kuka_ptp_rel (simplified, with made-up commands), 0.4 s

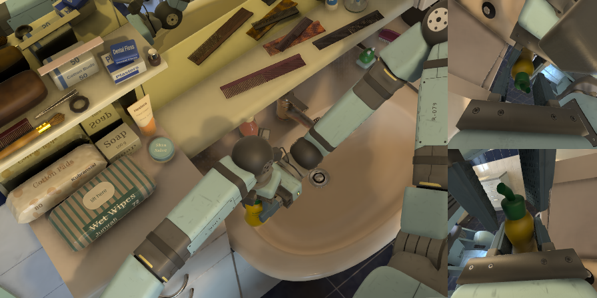R joints -36 125 2 133 -126 -46 22, 403 -240 222, 18 98 -9, 98 -18 0, 40. L joints 99 -16 -83 83 -82 95 -161, 402 -243 278, 0 0 -100, -98 -17 0, 44. Torso joints 272. Camera 112 154 1322, 34 -38 -86, -83 -55 -8

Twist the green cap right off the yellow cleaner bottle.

R: GRIP(35.7)
L: PTP_REL {A1 -0.05, A2 -0.03, A3 -0.04, A4 -0.01, A5 -0.03, A6 -0.05, A7 -0.02}
L: GRIP(15.6)
